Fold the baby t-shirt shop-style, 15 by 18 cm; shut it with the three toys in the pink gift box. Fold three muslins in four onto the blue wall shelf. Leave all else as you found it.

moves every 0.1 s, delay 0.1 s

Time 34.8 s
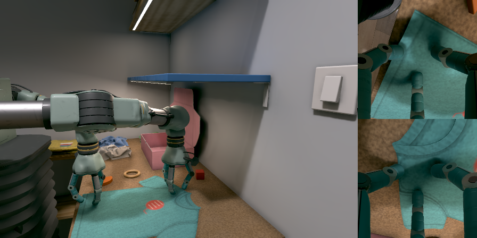C510 R497594430501600499403501478042t500471647i525515647m475515647e448521380 L430595413500600500529500596042t500529646i525485647m475485647e422543482

R498501499
R498501499
R498501499 Li503501500
hold
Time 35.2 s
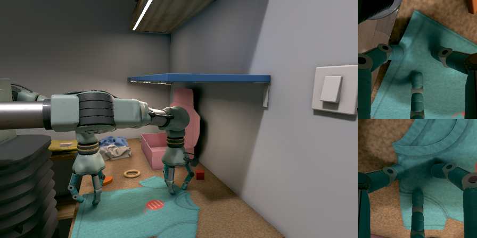C510 R497594431501600499403500478042t500471647i525515647m475515647e448521381 L430595413500600500529500596042t500529646i525485647m475485647e422543482

R497500499
R498501499m500499500
R498502499
hold
R498498499 L499499500
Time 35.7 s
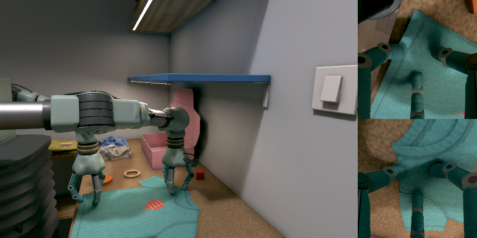C510 R497595431501600499403501478042t500471647i525514647m475515647e448522381 L430595413500600500529500596042t500529646i526486646m475485647e422543482

Ri500501500m499500500 Li501499500m500500499
Li501499501
R498499499
hold
